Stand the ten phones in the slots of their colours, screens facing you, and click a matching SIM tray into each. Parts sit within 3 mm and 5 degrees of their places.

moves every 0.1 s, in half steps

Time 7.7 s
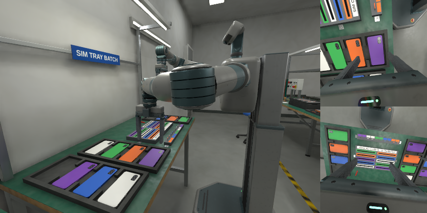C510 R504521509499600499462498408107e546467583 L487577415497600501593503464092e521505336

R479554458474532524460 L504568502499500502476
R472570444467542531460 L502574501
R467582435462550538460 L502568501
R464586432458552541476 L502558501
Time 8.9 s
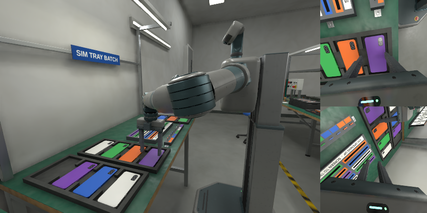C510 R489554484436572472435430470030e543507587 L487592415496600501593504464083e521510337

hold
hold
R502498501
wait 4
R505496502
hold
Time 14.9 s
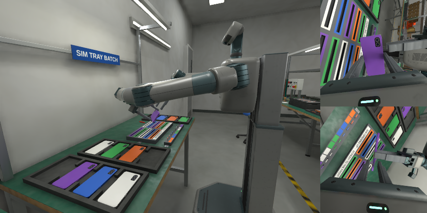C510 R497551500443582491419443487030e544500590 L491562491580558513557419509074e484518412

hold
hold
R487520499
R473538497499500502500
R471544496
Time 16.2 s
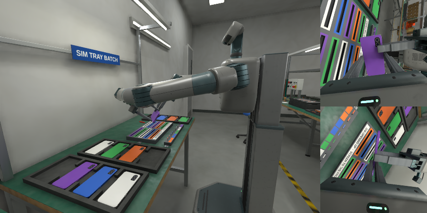C510 R492558499443582491419443487008e543505589 L491562491581558513557418509092e484518412

hold
hold
R503498503500502500500 L501496498
R505504524499512493500 L485484494
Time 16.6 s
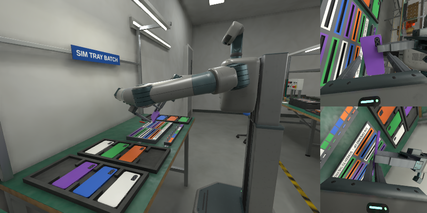C510 R492559499443582491419443487008e543505589 L491562491581557513557418509099e484518412

R508512552498524484500 L469474480500502504500
R511524588495540472500 L469470442501506512500
R515534616495552461500 L476478400501512522500
R518538633496560455500 L472492365503516532500e512466394
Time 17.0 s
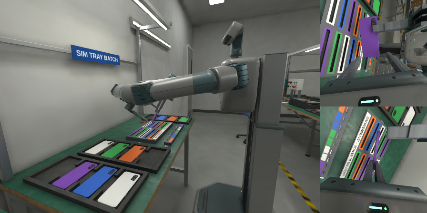C510 R493562511453589499411454503008e546506593 L486559484578561511561421507099e484515407

R520540638496562455500 L457506354505520539484e515454393
R518542637497552462500 L424524370505524544500e510454428
R514546631497538472500 L392542398503526547500
R507552599497522481500 L367552426502526549500
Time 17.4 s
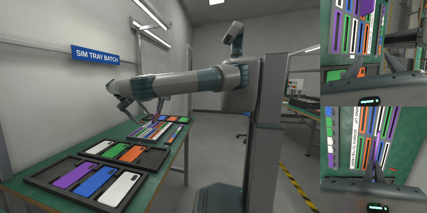C510 R496570534477597508409476532008e553508601 L473563461561579504579439495083e486508393

R503556563497510488500 L353558442502526549500
R501554527 L346560447502526549500
R500542509499500497500 L344560448504526550500e492494527
R503526499499500497500e501514498 L344560448504526550500
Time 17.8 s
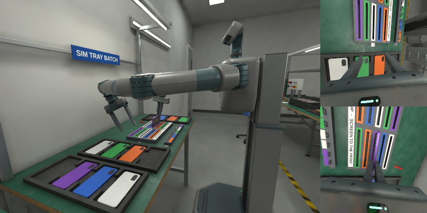C510 R495579540482598507408481535008e557513604 L449573453539592500591462482083e485507395

R505512498499500497500e497502497 L345558451504526550500
R508502497497500492500 L346558454504524550500
R508500497495500487500 L351558456503524547500
R503500499492500479500 L376556465502520540500
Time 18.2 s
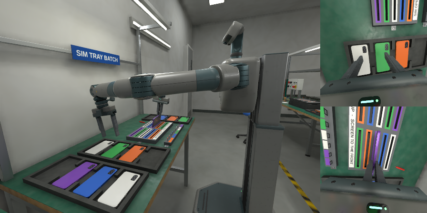C510 R496580539485599506408484536008e556512604 L427581446518598499594483470083e485507397

R497498501491500476500 L407552474501514531500
R497504503490500478500 L446550485502508521500
R494512504492500483500 L475546493
R495522502494500489500 L494532499
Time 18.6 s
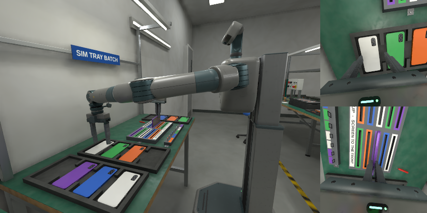C510 R494581540497600501407497536008e554513602 L415591443504600499593496464083e485511399

R497524503497500492500 L501518503
R499518502
L501500503499500502500
hold
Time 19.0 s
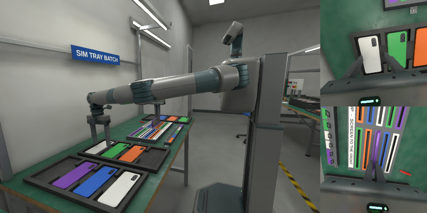C510 R494584540500600500407500536008e554515601 L415592443503600499593496464083e485513399

hold
hold
R502500501500500500511 L504506500
L507516499
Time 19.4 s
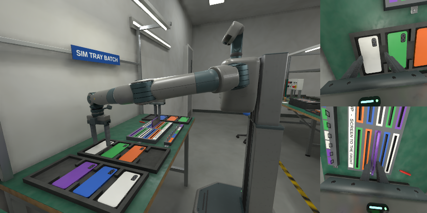C510 R494584540500600500407500536019e554515601 L415593443503600499593497464083e485513399

L507520499
L505518498
L510510498
R502494501 L517502497
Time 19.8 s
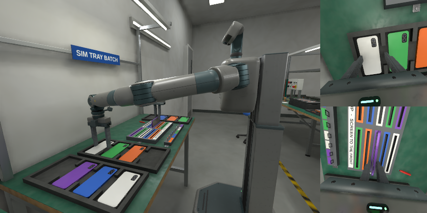C510 R494584540500600500407500536019e554515601 L415595443503600499593497464084e485514399

R502482501 L522502494
R502468501 L523500493
R503458499 L516496494
R502456501 L511490496
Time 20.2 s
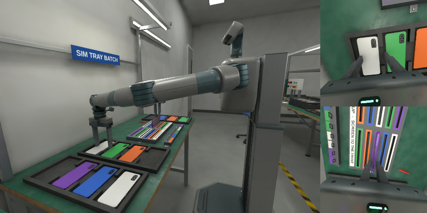C510 R494580540500600500407500536019e553513601 L418595442502600499593497464084e486514395

R502466501 L497486503501500503500
L483484508502500505500e497490516
L481490509
L486496507
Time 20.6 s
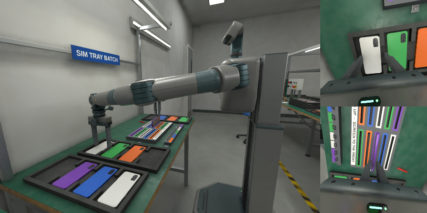C510 R494576540500600501407500536019e553511601 L415594443501600500593500464083e486513395

L494500504
hold
L502498501
hold
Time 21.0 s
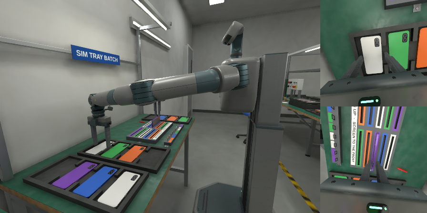C510 R494576540500600500407500536019e553511601 L415594443500600500593500464083e485513397

hold
L502496501499506502500
L500498500500508500500
L498506499502508501500
L500516500
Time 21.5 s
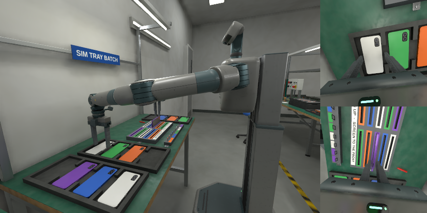C510 R494576540500600500407500536019e553511601 L414594443500600500592500461083e485513397

L502518501
L502514501
L502506501
L503502499499500502460
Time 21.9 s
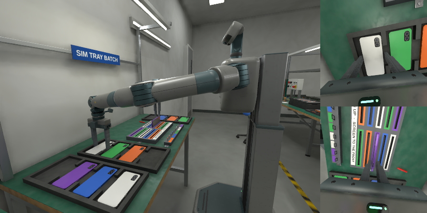C510 R494577540500600500407500536019e553511601 L414597443500600501592500460083e486515397

L504498500499500502460
L504498500500500500460
L504498500500500500490
R502496496499498502511 L504494500498502499490
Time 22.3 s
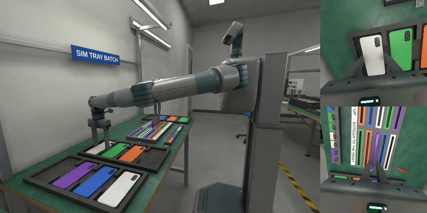C510 R494577540500600500407500536019e553511601 L414597443500600500592500460074e486515397

R497484477498488510500 L502476501500502500490
R489470451498476519500 L505452504499500497500
R479452419498458534500 L527426518500492489500
R472436391500446546500 L554412537501482478500
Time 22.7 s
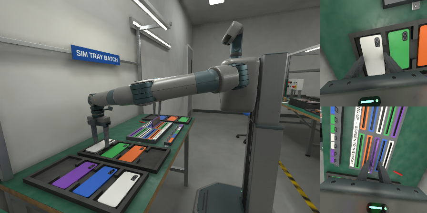C510 R492573534492600499404492526030e552509600 L415592443502600500592499461074e485513397

R466426374499438552500 L591418557501470463500
R466422365498434554500 L616430573500462450500e488482556
R465422362497432556500 L634442583499458443500e489494559
R468422365498434554500 L640446590501456439500e492500553
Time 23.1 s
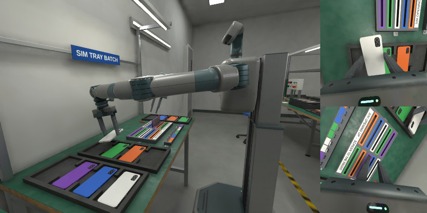C510 R486562514465593491407464492030e548506595 L430581453524597503595478478074e484509402

R474430381497442547500 L641446591501454439500
R481442404496454538500 L642444593501454439500
R490462439498470525500 L642444593501454439500
L640444594501454437500
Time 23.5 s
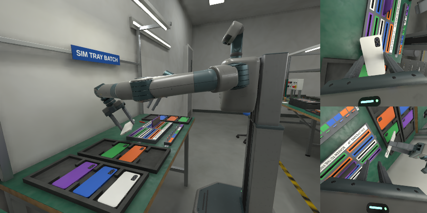C510 R481552497449583479423445468030e545504591 L452573467551585513586448501074e484511405

R500490489 L636444593501454439500e507542494
L628444587500456441500e507540488
R503498499 L607450574500464450500e508536486
L584460557501472459500e507530488
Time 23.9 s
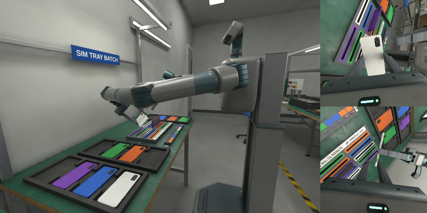C510 R481551495448582477425443467030e545504590 L472565481570566527563425519074e485517402

L552474536501482474500
L529488519
L511494509
hold
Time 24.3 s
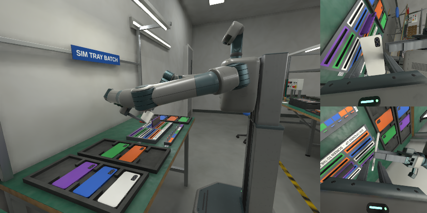C510 R481551495448582477425443467030e545504590 L478562485575558533553418523074e486519401

L504496502
hold
R496510498
R482530492
R474542489
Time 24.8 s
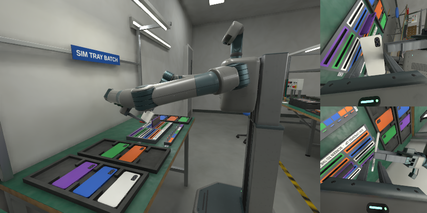C510 R481552495448582477425443467030e544505590 L478562485575558533553418524074e486519401

R476538489
R486524492
R495512496
R500504500499500502470
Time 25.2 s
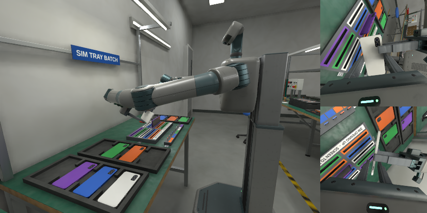C510 R477558493448582477425443467030e543509588 L478562485575558533553418524074e486519401

hold
hold
hold
L502498501500500500525
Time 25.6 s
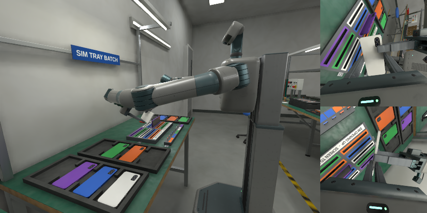C510 R476558493447582477425442467008e543509588 L478562486575558533553418524074e486519401

hold
hold
hold
R503498512499506497500 L496490494
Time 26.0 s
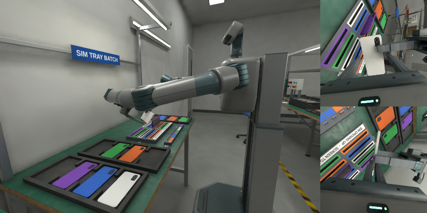C510 R476559493447582477425443467008e543509588 L478562485575558533553418524099e486519401

R504504537500518491500 L480476480501502503500
R506514570499536482500 L480470447500506509500
R507522604501552474500 L497472403500514520500
R510528627501566468500 L510490364498524534495e521468398
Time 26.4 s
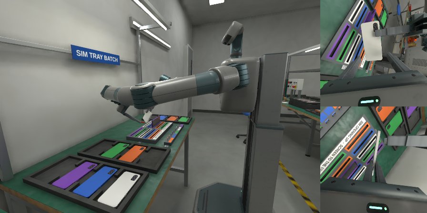C510 R477561502451586484417449479008e544509590 L475559479573560531556420522099e486517397

R509530637501572463500 L501510345499536548500e526460391
R512528641502574461500 L472534350498544558500
R513530644502574461500 L434558372498548565500
R511532643501564468500 L404574396496552568500
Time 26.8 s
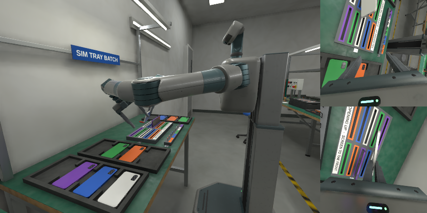C510 R478567527470595503406470519008e547509593 L470565453555582516583444505094e490511380

R509536644502548477500 L383582413495552570500
R506542621500528485500 L373582420494554572500
R502550584499514488500 L370582423496552573500e514502469
R501552542 L382578430497548566500
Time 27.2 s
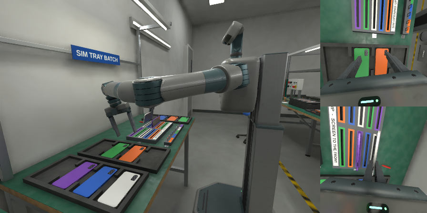C510 R479574545481598507408480535008e552511600 L450578440522597503596479479094e492511376

R500548515 L401572443497540556500
R500534504499500497500 L430566460497528540500
R504518502 L459560480500516524500
R506506501498500495500 L482548492
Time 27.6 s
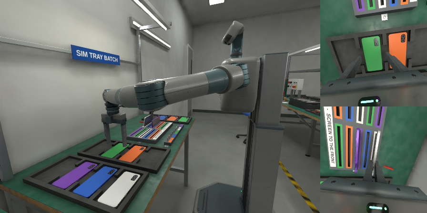C510 R479579546483598507408481535008e553514599 L439589434501600500594499465094e495513371

R509502500495500491500
R507500499494500484500 L501512503499502502500
R500500500490500478500
R497502501491500476500 L504498502
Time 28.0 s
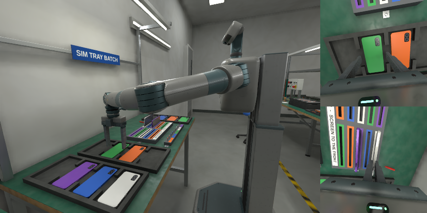C510 R479580546489599505407488536008e551514598 L438592434500600500593500464094e495515371

R495508502491500481500
R495518502493500486500
R495522502496500489500
R497520503
